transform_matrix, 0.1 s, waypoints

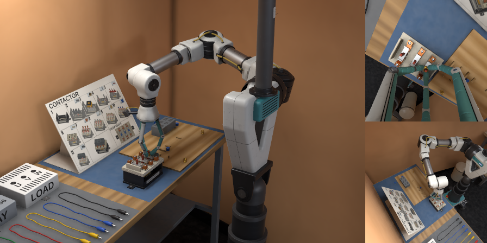R 446 15 915, 0 0 -100, 18 -98 0, 10, tips 0 -12 199, 10 5 199, -10 6 199. Base. Camera -694 1411 1886, 52 -74 -42, -81 -58 2
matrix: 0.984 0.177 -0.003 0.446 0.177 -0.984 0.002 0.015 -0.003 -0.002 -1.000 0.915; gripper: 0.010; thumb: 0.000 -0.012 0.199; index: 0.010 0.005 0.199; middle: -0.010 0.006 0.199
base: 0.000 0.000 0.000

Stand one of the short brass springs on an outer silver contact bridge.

matrix: 0.984 0.177 0.003 0.446 0.177 -0.984 -0.006 0.015 0.002 0.006 -1.000 0.915; gripper: 0.000; thumb: 0.000 -0.012 0.198; index: 0.009 0.005 0.199; middle: -0.009 0.005 0.198
